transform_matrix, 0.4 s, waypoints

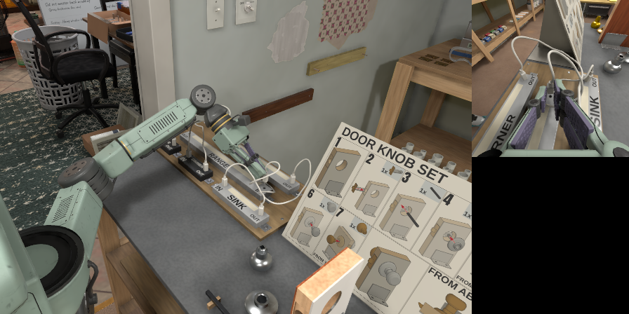R 791 144 86, 22 -77 -60, -96 -27 0, 12. Base. Camera 220 -404 659, 55 62 -56, 77 -64 4
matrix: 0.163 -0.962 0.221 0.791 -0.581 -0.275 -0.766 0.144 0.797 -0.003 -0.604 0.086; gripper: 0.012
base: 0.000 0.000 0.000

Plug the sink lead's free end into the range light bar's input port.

matrix: 0.164 -0.961 0.221 0.790 -0.582 -0.275 -0.765 0.145 0.796 -0.003 -0.605 0.077; gripper: 0.000
